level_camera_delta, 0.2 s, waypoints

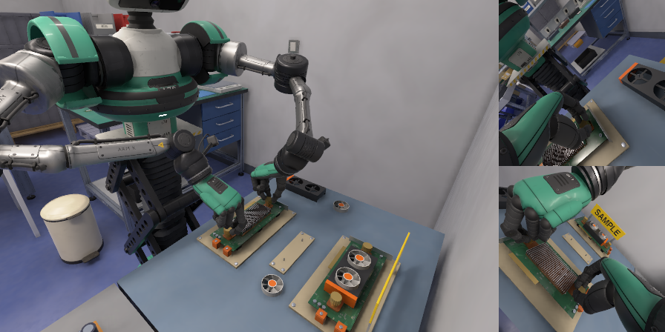R -47 420 481, 0 100 1, 90 0 -44, 6, tips 20 38 123, 23 54 124, 7 63 125, -10 43 56, -22 42 51. L 61 419 599, -1 100 0, 65 1 -76, 9, tips 19 -35 123, 23 -59 124, 6 -61 124, -10 -43 56, -22 -41 51. Base. Camera 471, 0 47 88, 100 -1 0

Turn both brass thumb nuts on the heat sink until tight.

R498499495499483501501t500499500i500501500m499501500r500500499l501499501 L499500498499483499502t499501500i500499500m500499500r500500500l501501500 B500500500
